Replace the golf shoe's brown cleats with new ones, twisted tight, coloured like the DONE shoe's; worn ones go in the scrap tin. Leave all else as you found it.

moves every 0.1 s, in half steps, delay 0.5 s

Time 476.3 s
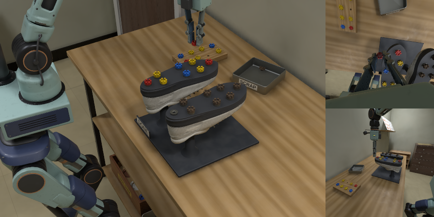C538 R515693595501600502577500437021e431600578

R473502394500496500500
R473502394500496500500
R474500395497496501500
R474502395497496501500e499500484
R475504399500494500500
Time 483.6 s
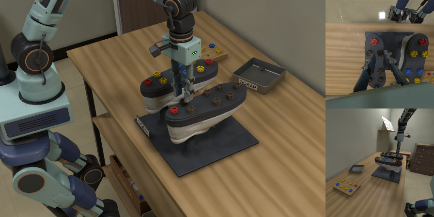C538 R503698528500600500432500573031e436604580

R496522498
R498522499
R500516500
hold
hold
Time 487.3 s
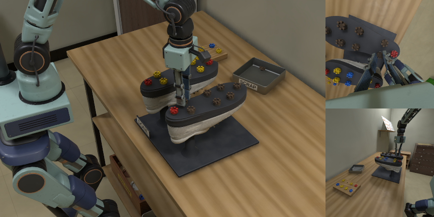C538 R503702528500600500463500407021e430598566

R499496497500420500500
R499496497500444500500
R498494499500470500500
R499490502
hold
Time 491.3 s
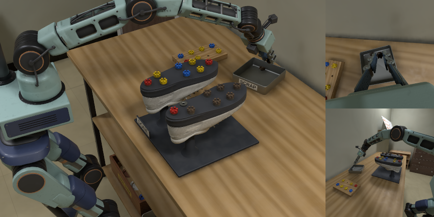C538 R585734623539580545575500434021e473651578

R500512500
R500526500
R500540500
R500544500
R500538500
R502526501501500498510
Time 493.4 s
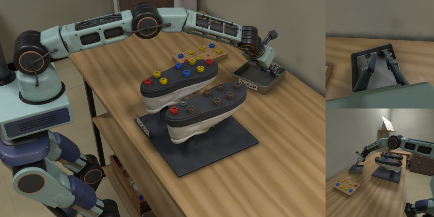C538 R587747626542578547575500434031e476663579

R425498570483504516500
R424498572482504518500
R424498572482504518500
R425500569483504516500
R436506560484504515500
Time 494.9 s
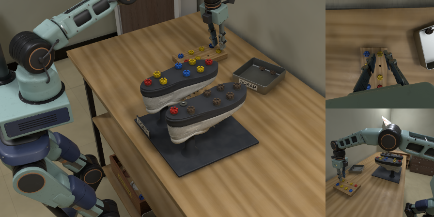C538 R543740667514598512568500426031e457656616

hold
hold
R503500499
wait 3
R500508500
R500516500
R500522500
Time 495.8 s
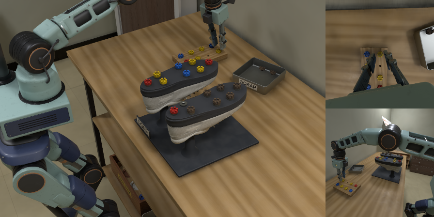C538 R543740667514598513568500426031e458656616

R500522500
R500516500
R500510500
hold
R500502500
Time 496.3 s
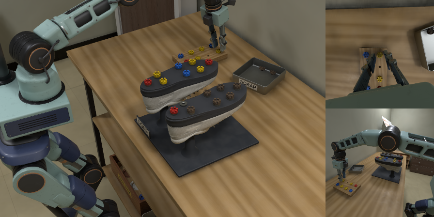C538 R543743667514598513568500426031e458657616

R500500500500500500469
hold
hold
hold
hold
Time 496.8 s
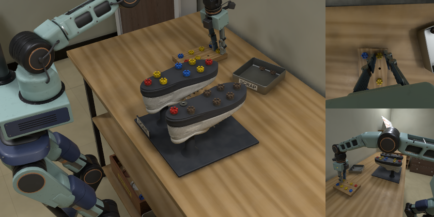C538 R543746667514598513568500426031e458659616

hold
hold
hold
R499484497
R498466490
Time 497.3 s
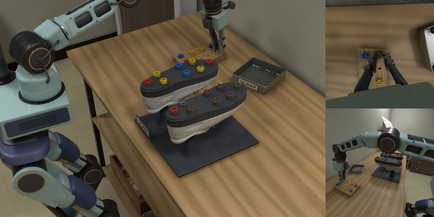C538 R543746667514598513568500426022e458659616

R490442469500496500500e480436495
R484432446500494500500
R478428430500494500500
R475434422497494501500
R474440419497492501500
R475442417499492502500
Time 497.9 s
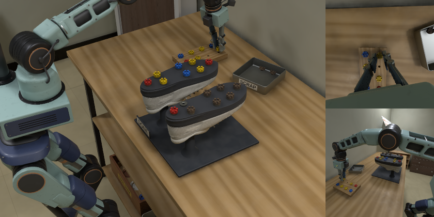C538 R543741666514598513568500427021e458655616

R477442414499494502500
R477442414499494502500
R475442413497492501500
R474444415499492502500
R475444417499494502500
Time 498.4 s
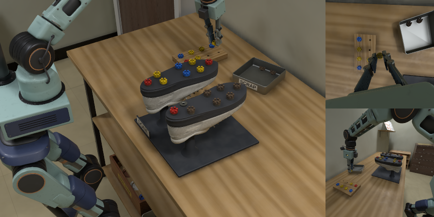C538 R537723646514598514573500431021e449630609

R475444413499494502500
R474450410497492501500
R474456410499492502500
R473462408499494502500
R473468403499494502500e471474464
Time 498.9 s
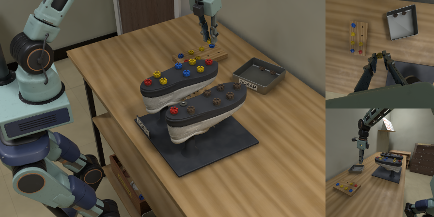C538 R530707622513598516577500436021e440612595

R472476400499494502500
R471482402500494500500
R472490400498492499500
R470494400497492501500
R470500400499494502500
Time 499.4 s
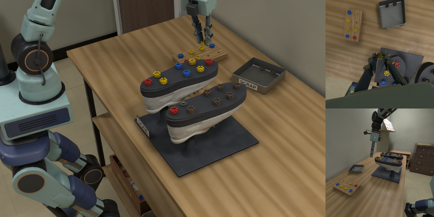C538 R523695598512598516581500441021e431601582

R471502398500494500500
R473504399500494500500
R472504400499492502500
R472506400497492501500
R471506402498494499500
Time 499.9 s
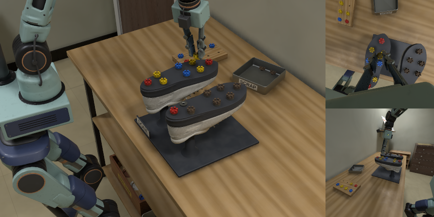C538 R515691570510598516585500447021e424596572

R474506410500496500500
R478508425500496500500
R486510451497496501500
R491510472
R497508488
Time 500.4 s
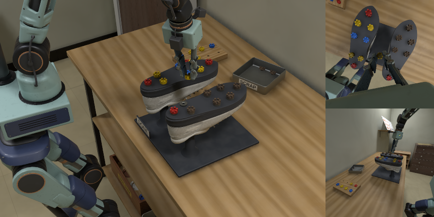C538 R507692543509598517588500453021e423595563

R500504496500500500500
hold
hold
hold
hold
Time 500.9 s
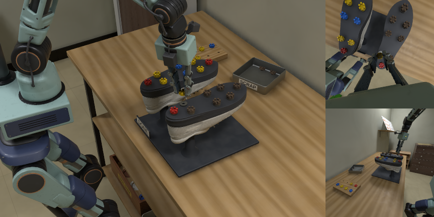C538 R502694528509598517589500455021e425595558

hold
R502512501
R502524501
R502528501
R502524501
R502516501
R500512500
R499510502
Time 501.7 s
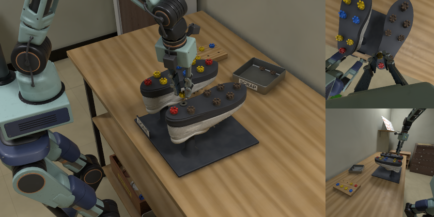C538 R502696528508598517589500455021e425596558

R499508502500502500500
R500504500500516500500e502500510
R500502500500530500500
R500502500500536500500
R500502500500538500500
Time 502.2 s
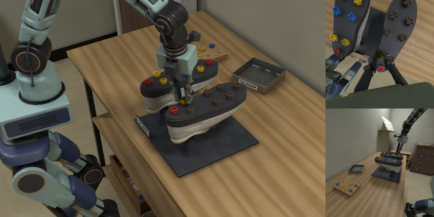C538 R502702528509598517589500455021e428597558

R500502500500538500500
R500502500500540500500
R500504500500538500500
R500502500499538502500
R502502501495534511500
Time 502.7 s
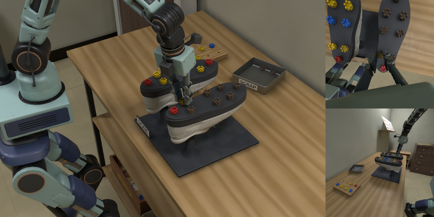C538 R502702528512598515578500437021e426596560

R502500501491530518500
R502498501489530523500
R500498500492532523500
R500498500496544514500
R498498499500560504500
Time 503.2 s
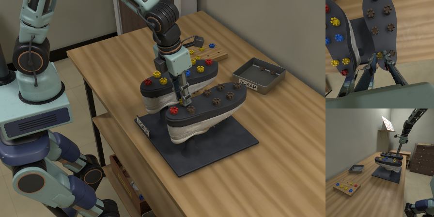C538 R502702528516598509550500414021e423595562

R498498499500582500500e511508523
R498498499499600502500
R498498499501608503500
R497498501502608501500
R497498501500610500500e515516534
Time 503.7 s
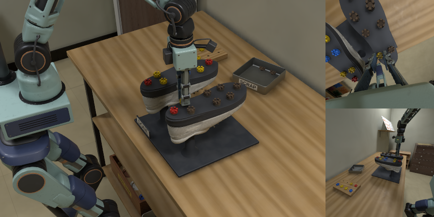C538 R503702528501600500517500401021e431599568

R497500501499610502500
R499500502502608501500
R499500502502608501500
R499500502501610503500
R501500503499604502500e522526537
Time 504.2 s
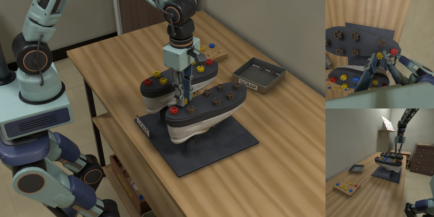C538 R503702528500600500430500429021e434601575

R501500503499588502500
R501498503500564500500
R501496503500534500500
R502492501500514500500
hold
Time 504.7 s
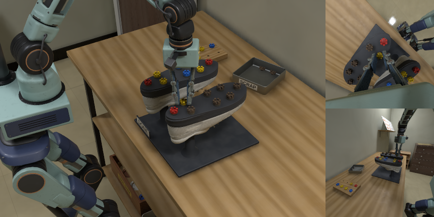C538 R502702528500600500402500522021e439606583

hold
R502492501500502500510
R502492501500502500509
hold
hold
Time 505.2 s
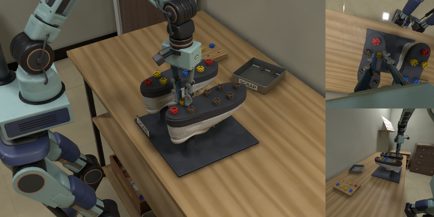C538 R502702528500600499418500557022e442610588

hold
hold
hold
hold
R498500499
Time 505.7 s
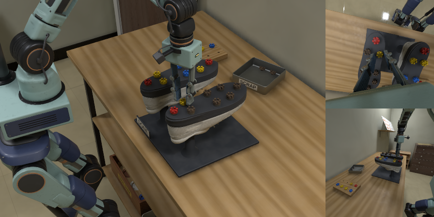C538 R503701528500600499419500558031e442610589

hold
R498500499
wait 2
R502488496500496500500
R503476493500492500500
R511478481501480498500
R520490467501470498500
R520498463500468500500
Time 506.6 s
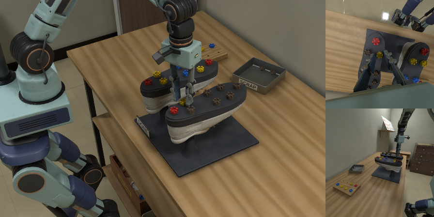C538 R502701528500600499419500558031e442610588

R517502468500470500500
R512502479500478500500
R507500486500488500500
R503500493
Re505504504
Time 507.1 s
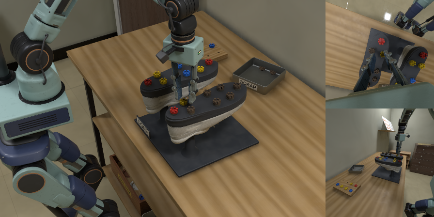C538 R505698524500600500411500546031e442609584

hold
hold
hold
R500512500500498500500
R500524500500496500500
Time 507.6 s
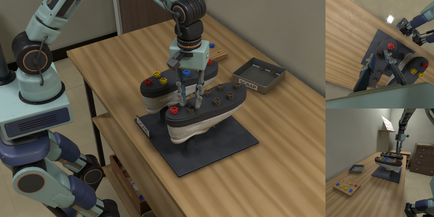C538 R508698519500600500405500531031e446610579

R501524498
R498516499
R498508499
R500504500
hold
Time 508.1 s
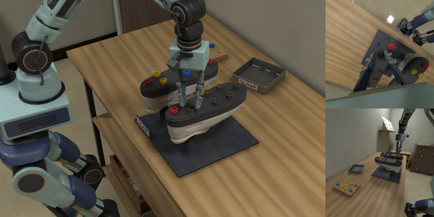C538 R508699519500600500405500530031e446611579

R500500500500500500469
hold
hold
hold
hold
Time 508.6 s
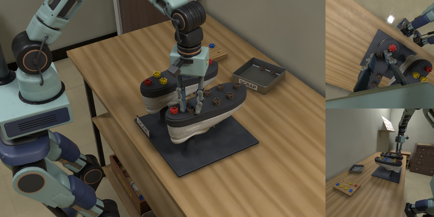C538 R507703519500600500404500529031e447612579

hold
hold
hold
R500500500500474500500
R498500499500448500500
